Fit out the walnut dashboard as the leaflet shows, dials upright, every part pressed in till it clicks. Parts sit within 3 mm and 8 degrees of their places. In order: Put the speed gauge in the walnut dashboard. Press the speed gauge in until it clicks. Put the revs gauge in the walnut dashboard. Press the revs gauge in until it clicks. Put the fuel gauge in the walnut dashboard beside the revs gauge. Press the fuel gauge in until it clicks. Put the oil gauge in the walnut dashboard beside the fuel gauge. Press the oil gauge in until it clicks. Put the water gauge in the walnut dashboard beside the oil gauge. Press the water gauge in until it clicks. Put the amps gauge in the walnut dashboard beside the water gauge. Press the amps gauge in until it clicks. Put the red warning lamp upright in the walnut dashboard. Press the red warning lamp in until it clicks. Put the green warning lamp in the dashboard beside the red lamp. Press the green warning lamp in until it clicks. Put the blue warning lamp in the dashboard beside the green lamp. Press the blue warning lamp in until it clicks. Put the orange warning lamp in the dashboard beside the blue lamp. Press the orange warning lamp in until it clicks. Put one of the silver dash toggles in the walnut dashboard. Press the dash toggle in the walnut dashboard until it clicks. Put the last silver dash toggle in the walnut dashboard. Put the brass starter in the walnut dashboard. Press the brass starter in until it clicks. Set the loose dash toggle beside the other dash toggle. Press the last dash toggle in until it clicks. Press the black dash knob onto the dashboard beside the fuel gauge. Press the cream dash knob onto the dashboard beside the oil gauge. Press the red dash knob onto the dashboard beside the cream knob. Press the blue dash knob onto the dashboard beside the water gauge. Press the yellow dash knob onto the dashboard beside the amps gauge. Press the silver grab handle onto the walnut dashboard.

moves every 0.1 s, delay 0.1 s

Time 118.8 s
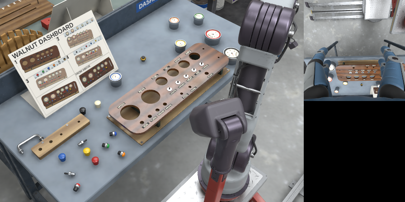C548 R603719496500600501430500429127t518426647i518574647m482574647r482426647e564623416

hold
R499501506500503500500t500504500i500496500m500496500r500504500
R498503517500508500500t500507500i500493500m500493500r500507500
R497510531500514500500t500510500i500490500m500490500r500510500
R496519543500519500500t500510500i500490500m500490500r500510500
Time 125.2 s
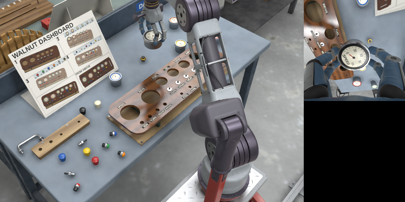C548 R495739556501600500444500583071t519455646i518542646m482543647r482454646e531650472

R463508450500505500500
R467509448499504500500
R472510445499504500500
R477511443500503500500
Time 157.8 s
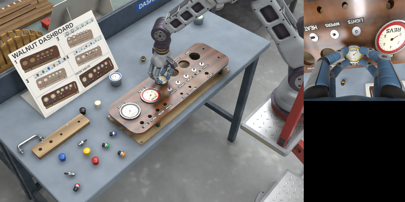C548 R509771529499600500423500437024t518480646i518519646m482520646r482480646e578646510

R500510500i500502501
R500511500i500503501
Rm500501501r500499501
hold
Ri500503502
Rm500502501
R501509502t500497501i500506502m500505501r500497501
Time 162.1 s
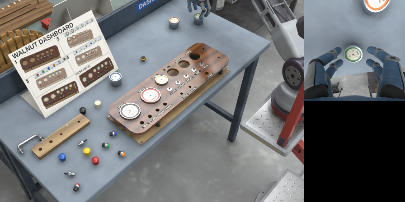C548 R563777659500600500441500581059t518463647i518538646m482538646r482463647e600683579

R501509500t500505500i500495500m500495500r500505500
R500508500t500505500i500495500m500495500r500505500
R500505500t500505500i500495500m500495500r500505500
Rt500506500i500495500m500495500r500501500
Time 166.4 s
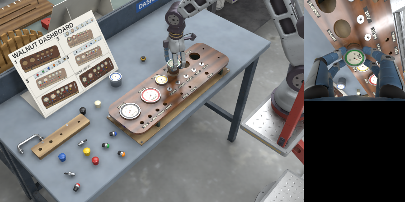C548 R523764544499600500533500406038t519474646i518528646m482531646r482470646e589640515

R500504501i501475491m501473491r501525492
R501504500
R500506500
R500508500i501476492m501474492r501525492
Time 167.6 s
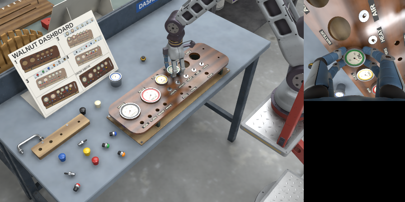C548 R523773544499600500533500406038t519474646i518528646m482531646r482470646e584643517

R500500500
Rt499512497i501481495m501480495r501519495
Rt500504499i500493499m500493499r500507499
R500498500t500499500i500501500m500501500r500499500
hold
R500498500
Rt500500499i500500499m500500499r500500499
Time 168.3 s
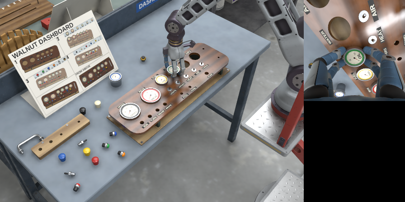C548 R523772544499600500533500406043t519472646i518530646m482533647r482468647e585643517

Rt500497500i500502500m500502500r500498500
R500499500t500493500i500505500m500505500r500495500
Ri500505500
Rm500502500r500498500
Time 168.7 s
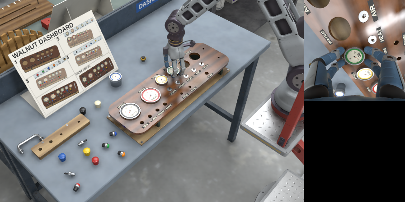C548 R523772544499600500533500406052t519466646i518534646m482536646r482464646e585643517

Rt499499500m500499500r500501500
R499498500t499504500i500496500m500496500r500504500
R498495499t500507500i500492500m500493500r500507500
R498493499t500510500i500489500m500490500r500509500
R499495499500500499500t500511500i500489500m500489500r500511500
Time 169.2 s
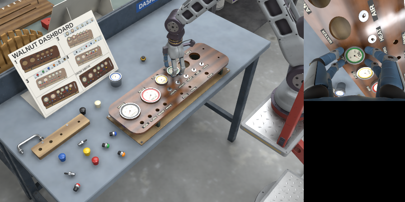C548 R523771544499600500533501406045t518470646i518530646m482532646r482468646e585642516

R500498500t500504500i500496500m500490500r500510500
Rt500504500i500496500m500495500r500505500
R500501500t500501500i500499500m500499500r500501500
Rt500506498i500493498m500494498r500506498
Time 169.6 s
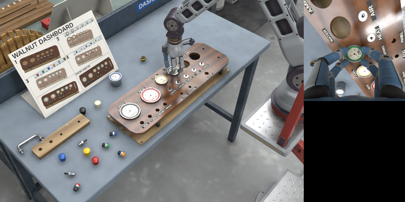C548 R523770544500600500533500406029t518478646i518523646m482522646r482478646e585642516

R500501500t500501500i500500501m500499500r500501500
R500501500t500501500i500498500m500497500r500503500
R500503500t500506498i500490497m500490497r500510497
R500504500t500501500i500497500m500498500r500502500
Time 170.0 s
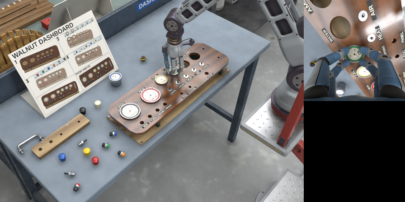C548 R522770544500600500533500406024t518480646i518520646m482520646r482481646e585643516

R500505500t500498501i500502501m500503501r500497501
R500505500
R500507500t500495502i500507502m500507502r500493502
R500509500i500508503m500508503r500492503
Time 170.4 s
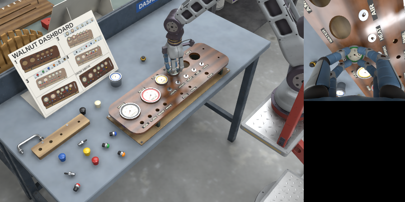C548 R522771544500600500533500406016t518484645i518515645m482515645r482485645e584643517

Rt500493503i500509503m500509503r500490503
Ri500509503m500510503r500490503
Rt500492503i500510503r500489503
Rt500491503i500511503m500511503r500488503
R501509499499500500500t500490504i500511504m500512504r500488504
Rt500489504i500512504r500488504
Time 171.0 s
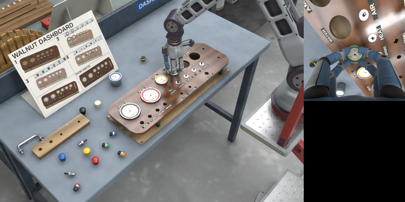C548 R522771544499600500533501406019t519483645i518517645m482518645r482482645e585643517

Rt500489504m500512504r500488504
R496504500t500485503i500515503m500515503r500485503
R488495500500498499500t500480502i500520502m500519503r500481502
R475490499500497500500t500481500i500521500m500521501r500481500
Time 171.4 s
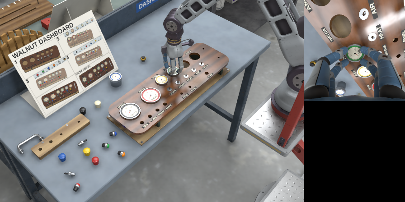C548 R520770544500600500534500406044t519469649i518529648m482530649r482469649e584644517

R460487499500495500500t500494498i500512498m500509498r500494498
R450491500500494500500t500498498i500504498r500498498
R445494499500493500500t500499499i500501499m500501498r500498499
R443497499500493500500r500498500
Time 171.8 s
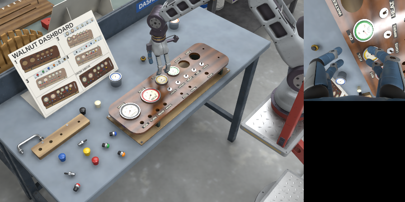C548 R500766543500600500542500409063t519462647i518540646m482539647r482462647e574651516

R442500500500493500500i500500501m500501500r500498500
R442502499500493501500i500499500
R443504499500493501500i500499500
R445509499500493501500
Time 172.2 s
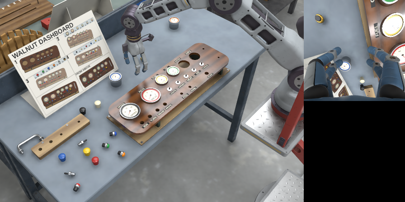C548 R475766543501600500552500415064t519460647i518540647m482540647r482460647e558668517

R449515500500493501500
R461517500500495501500
R477517500500497501500
R489512500
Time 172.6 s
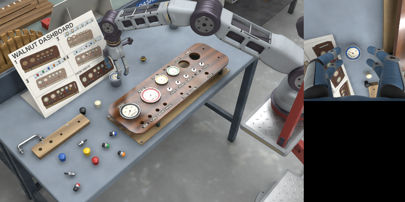C548 R458773543501600500558499419064t519460647i518540647m482540647r482460647e547689518

R496507500
hold
hold
hold
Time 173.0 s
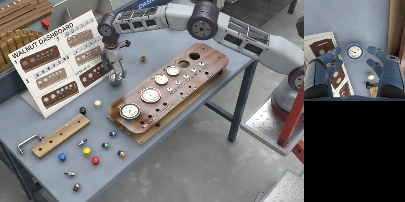C548 R457774543500600500559500419064t519460647i518540647m482540647r482460647e546691518

R499500500
hold
hold
hold
R501507500t500504500i500496500m500496500r500503500
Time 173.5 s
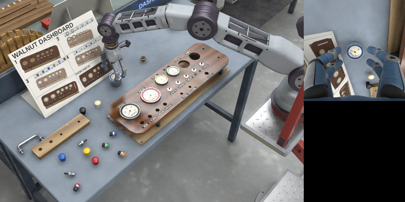C548 R457774543500600500559500419064t519460647i518540647m482540647r482460647e546691518

R501514499t500505500i500495500m500495500r500505500
R501516499t500505500i500495500m500495500r500505500
R500513499t500505500i500495500m500495500r500505500
R500508500t500505500i500495500m500495500r500505500
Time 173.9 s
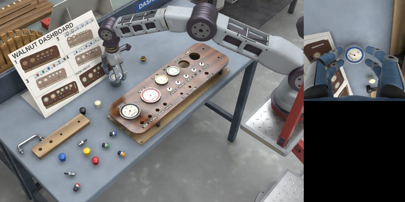C548 R457780543500600500559500419053t519466647i518535647m482535647r482465647e545693518

R500504500t500505500i500495500m500495500r500505500
Rt500506500i500495500m500495500r500505500
R500501500t500501500i500499500m500495500r500505500
R500501500m500499500r500505500
Rt500505499i500494499m500495499r500505499
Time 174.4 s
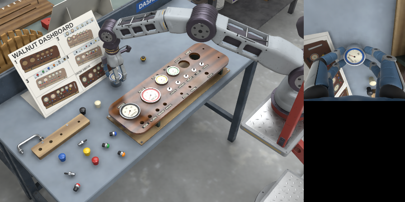C548 R457781543500600500559500419046t519470647i518532647m482530647r482471647e545694518

Rt500513497i500484496m500485496r500514496
Rt500519494i500474492m500476492r500523492
Rt500519494i500473492m500474492r500525492
Ri500474492
R503497501500503500500
R508491502500510500500
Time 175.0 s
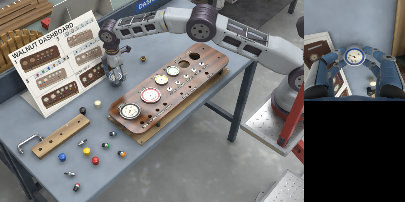C548 R458782543500600500558500419042t519472646i518530646m482529646r482472646e545693518

R514485503500519500500
R521483504500528500500
R526482505500535500500
R528482505500537500500
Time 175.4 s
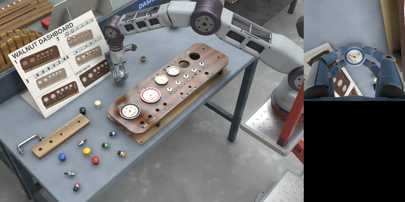C548 R465776544500600500528500404042t519472646i518530646m482529646r482472646e551680519

R528484505500538500500
R529485505500538499500
R529486505500538499500
R528487506501538500500
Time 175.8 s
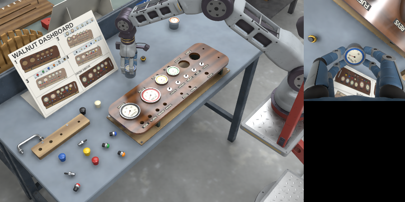C548 R477769546500600500471500404042t519472646i518530646m482529646r482472646e560667519

R529487506501539500500
R529487506500539499500
R528488505500538499500
R528489505500538500500
